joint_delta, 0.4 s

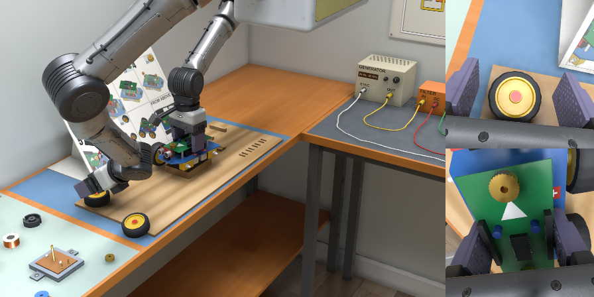R joints 56 13 -116 91 52 -62 -167, 339 -14 938, -1 0 -100, 99 -14 -1, 63. L joints 43 39 -115 88 -31 -63 -50, 430 259 913, 83 5 -56, 6 -100 0, 82. Torso joints 639. Base. Camera -602 1199 1672, 51 -74 -44, -83 -56 -1

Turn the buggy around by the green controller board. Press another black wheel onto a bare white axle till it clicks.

R490495497480497511494485 L474471505433481522531500 B500500500
